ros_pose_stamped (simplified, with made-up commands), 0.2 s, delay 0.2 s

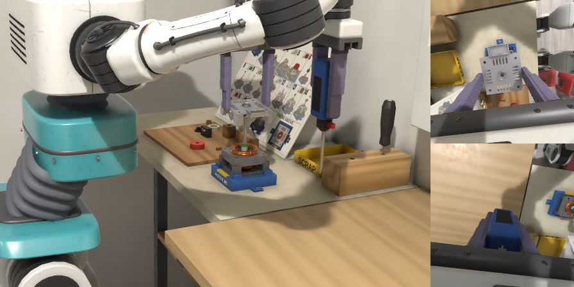R 438 -273 244, 0 0 -100, 1 100 0, 42. L 420 9 185, 0 -2 -100, -100 2 0, 86. Base. Camera -267 -1302 575, 40 86 -31, 91 -42 2
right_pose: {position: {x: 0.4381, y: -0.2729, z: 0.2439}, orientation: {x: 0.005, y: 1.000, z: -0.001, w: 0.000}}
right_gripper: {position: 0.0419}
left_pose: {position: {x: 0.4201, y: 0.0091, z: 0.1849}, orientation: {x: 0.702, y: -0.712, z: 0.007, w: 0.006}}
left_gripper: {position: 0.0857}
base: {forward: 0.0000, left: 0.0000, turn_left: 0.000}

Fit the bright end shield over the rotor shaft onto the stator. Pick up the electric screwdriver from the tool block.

right_pose: {position: {x: 0.4379, y: -0.2725, z: 0.2450}, orientation: {x: 0.005, y: 1.000, z: -0.001, w: 0.000}}
right_gripper: {position: 0.0278}
left_pose: {position: {x: 0.4196, y: 0.0099, z: 0.1567}, orientation: {x: 0.701, y: -0.712, z: 0.025, w: 0.029}}
left_gripper: {position: 0.0757}
base: {forward: -0.0001, left: 0.0000, turn_left: 0.000}
